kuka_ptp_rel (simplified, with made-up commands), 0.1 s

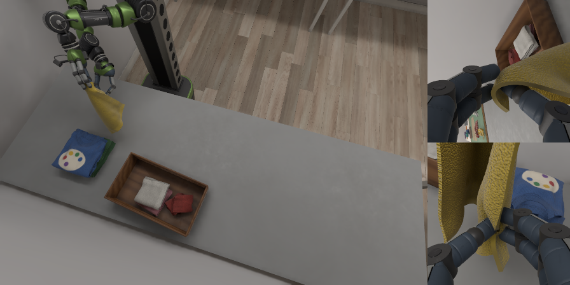R joints -36 -10 91 42 -28 47, 503 65 996, 89 19 -42, 31 -92 25, 0, tips 0 -10 146, 12 5 147, -12 6 148. L joints -36 4 106 -28 -100 66, 553 98 1143, 74 57 -36, -27 -23 -93, 0, tips 0 9 146, 12 -7 147, -12 -7 148. Torso joints 832. Base. Camera 887 732 1835, -33 -9 -94, -28 96 1

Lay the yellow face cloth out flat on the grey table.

R: PTP_REL {A1 -0.19, A2 0.26, A3 -0.45, A4 1.39, A5 0.92, A6 -0.01}
L: PTP_REL {A1 -0.27, A2 1.53, A3 -2.09, A4 -1.12, A5 -0.95, A6 2.56}
